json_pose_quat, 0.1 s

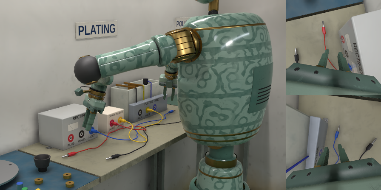R 483 -319 96, 20 -15 -97, -87 -47 -11, 30. L 442 312 96, 18 25 -95, 90 -43 5, 30. Base. Camera -688 1380 578, 60 -76 -22, -78 -62 1
{"right": {"position": [0.483, -0.319, 0.096], "rotation": [0.014, 0.849, -0.513, 0.126], "gripper": 0.030}, "left": {"position": [0.442, 0.312, 0.096], "rotation": [0.060, -0.833, -0.531, -0.144], "gripper": 0.030}, "base": [0.000, 0.000, 0.000]}

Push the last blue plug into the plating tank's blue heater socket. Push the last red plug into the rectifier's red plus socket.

{"right": {"position": [0.480, -0.342, 0.085], "rotation": [0.009, 0.796, -0.594, 0.117]}, "left": {"position": [0.435, 0.364, 0.087], "rotation": [0.067, -0.786, -0.599, -0.134]}}
